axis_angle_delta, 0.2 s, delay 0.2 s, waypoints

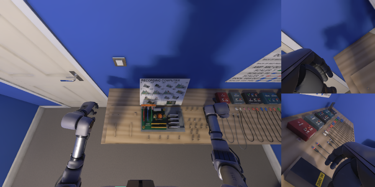R 402 -642 122, 0 0 -100, 0 -100 0, 53, tips 15 13 124, 24 81 125, 5 81 125, -11 40 66, -27 37 59. L 391 331 246, 0 0 -100, -100 -3 0, 21, tips 15 -29 125, 22 -65 125, 5 -64 125, -11 -40 66, -27 -37 59. Base. Head 0 66. Camera 220 0 926, 41 0 -91, 0 -100 0

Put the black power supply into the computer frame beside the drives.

right position: 0.1 0.0 -0.8; rotation: -0.73 -0.06 0.68 0.2; gripper: 5.4; thumb: 0.0 0.0 0.0; index: 0.0 0.0 0.0; ring: 0.0 0.1 -0.1; little: 0.0 0.0 -0.1
left position: 0.0 0.0 0.0; gripper: 2.1; thumb: 0.0 0.0 0.0; index: 0.0 0.0 0.0; middle: 0.0 0.0 0.0; ring: 0.0 0.0 -0.1; little: 0.0 0.0 -0.1
base: 0.0 0.0 0.0
head: 0.2 -0.1
